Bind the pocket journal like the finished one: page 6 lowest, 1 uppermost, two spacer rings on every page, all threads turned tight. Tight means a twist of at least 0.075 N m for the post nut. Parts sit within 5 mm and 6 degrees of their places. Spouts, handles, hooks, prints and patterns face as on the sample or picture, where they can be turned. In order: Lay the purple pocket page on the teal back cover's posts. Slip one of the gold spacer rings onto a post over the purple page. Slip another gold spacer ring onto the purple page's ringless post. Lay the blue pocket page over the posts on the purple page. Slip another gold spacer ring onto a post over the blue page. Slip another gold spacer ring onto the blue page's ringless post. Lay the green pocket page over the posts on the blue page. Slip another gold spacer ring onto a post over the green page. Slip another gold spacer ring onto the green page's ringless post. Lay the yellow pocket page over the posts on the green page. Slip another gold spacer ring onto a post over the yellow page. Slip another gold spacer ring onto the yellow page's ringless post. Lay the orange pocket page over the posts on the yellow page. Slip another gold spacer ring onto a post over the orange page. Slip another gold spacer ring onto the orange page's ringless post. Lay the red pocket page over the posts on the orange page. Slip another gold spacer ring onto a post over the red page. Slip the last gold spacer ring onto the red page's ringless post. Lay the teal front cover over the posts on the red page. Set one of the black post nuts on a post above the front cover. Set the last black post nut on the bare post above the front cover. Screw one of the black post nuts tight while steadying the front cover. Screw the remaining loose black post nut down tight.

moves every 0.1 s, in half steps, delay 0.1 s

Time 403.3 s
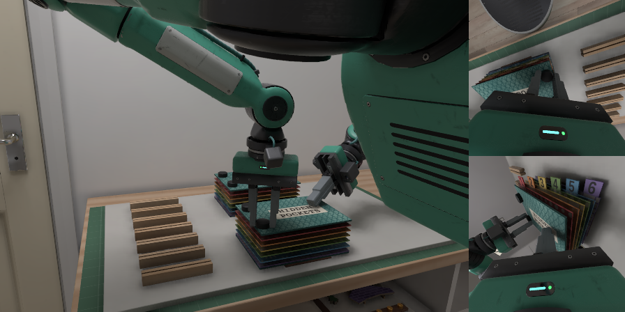C514 R536569415437550440550585518000e658541417 L509570391500600500401500511025e432467371

hold
R500504497 L502500499500518500500
R500506497 L502500499500536500500
L502500499500542500500
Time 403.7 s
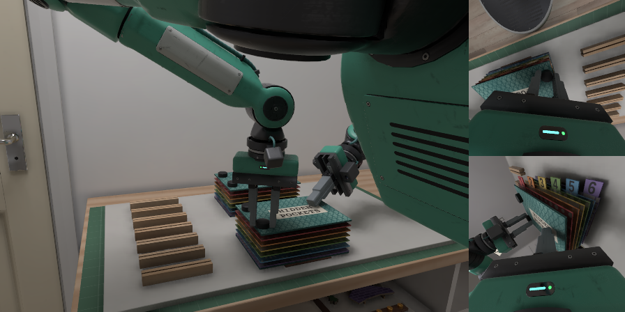C514 R536569415437550440550585518000e658541417 L509570391500600500403500523025e432466372

L502498499499536498500
L502498499500524500500
L502498499502510499500
hold
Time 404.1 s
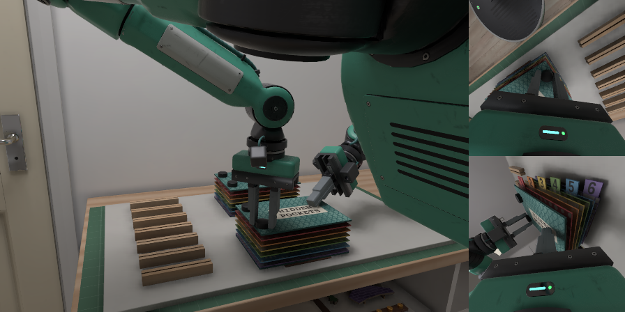C514 R536569415437550440550585518000e658542417 L509570391500600500408500540025e432466372

hold
L502498499500522500500
L502498499500548500500
L502498499500572500500e511482506
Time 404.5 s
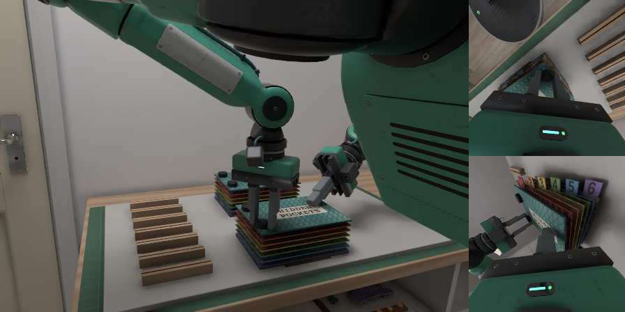C514 R536569415437550440550585518000e658542417 L509570391500600500416500554026e433465372

R502498499500500500500 L500498497500490500500
hold
hold
hold
